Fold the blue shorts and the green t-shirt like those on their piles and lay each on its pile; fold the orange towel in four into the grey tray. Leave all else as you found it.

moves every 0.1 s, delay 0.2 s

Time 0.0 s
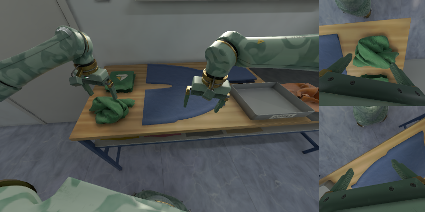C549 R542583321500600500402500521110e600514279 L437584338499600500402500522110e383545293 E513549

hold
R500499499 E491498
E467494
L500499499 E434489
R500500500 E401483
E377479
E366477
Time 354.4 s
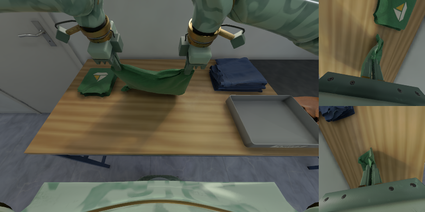C555 R525559333500595530500530405004e594522301 L462559338500595530503470595004e398506289 E500555

R501459520512500500500 L502459517512499500500
R502459520512500500500 L501458516512499500500
R501458519512500500500 L501458516511499499500e504485493
R500458519511500500500 L500458516511499499500
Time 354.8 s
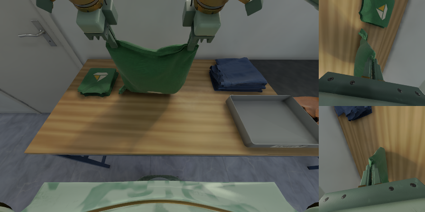C555 R526541342500589545500545411004e593512299 L463541345500589545502455589004e399500286 E500555

R500458519511500500500 L501458516512500500500
R501458519512500500500 L501458516512500500500
R501457519512500500500 L501457516512499499500
R501457519512500500500 L501458515511499499500
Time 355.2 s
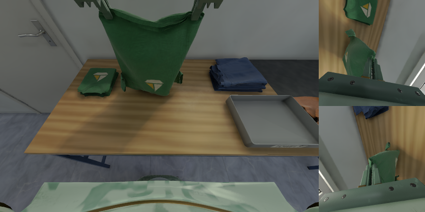C555 R526523351500581559500559419004e591504297 L463523352500581559502441581004e401494284 E500555

R501457519512500500500 L501458515512500500500
R501460518511500500500 L501461515511500500500
R500475511507500500500 L501474509507499499500
hold
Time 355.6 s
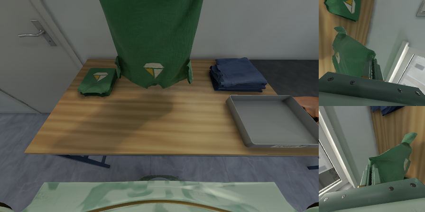C555 R527505359500570571500571430004e588498295 L463505359500570571501429570004e405490283 E500555

L500498500501500500500
L500500499
L500500499
hold
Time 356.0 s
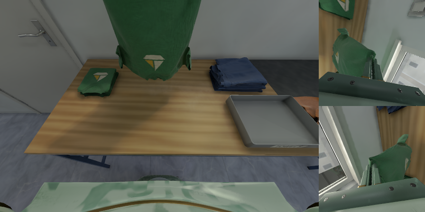C555 R526501361500567574500574433004e586496294 L463501361500567574500426567004e406489283 E500555

R500499498
hold
hold
hold
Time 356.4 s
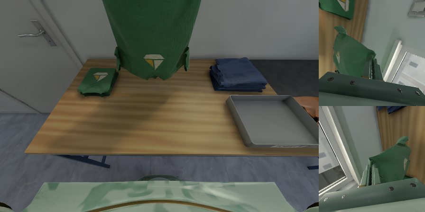C555 R526501361500567574500574433004e586496294 L463501361500567574500426567004e406489283 E500555

hold
hold
hold
hold
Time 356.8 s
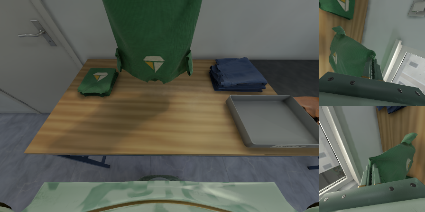C555 R526501361500567574500574433004e586496294 L463501361500567574500426567004e406489283 E500555

hold
hold
hold
hold
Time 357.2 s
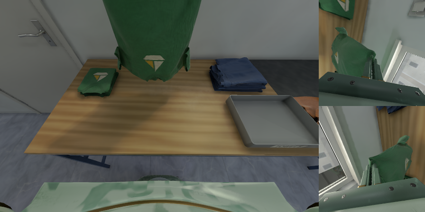C555 R526501361500567574500574433004e586496294 L463501361500567574500426567004e406489283 E500555

hold
hold
hold
hold
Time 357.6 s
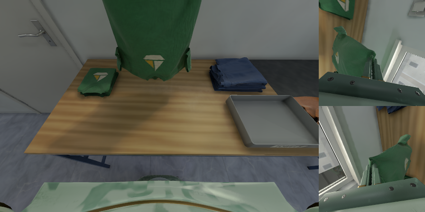C555 R526501361500567574500574433004e586496294 L463501361500567574500426567004e406489283 E500555

hold
hold
hold
hold
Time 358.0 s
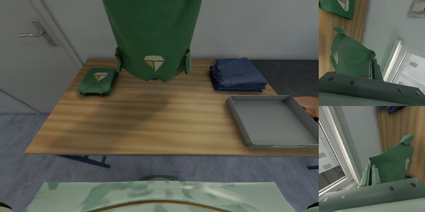C555 R526501361500567574500574433004e586496294 L463501361500567574500426567004e406489283 E500555

hold
hold
hold
hold
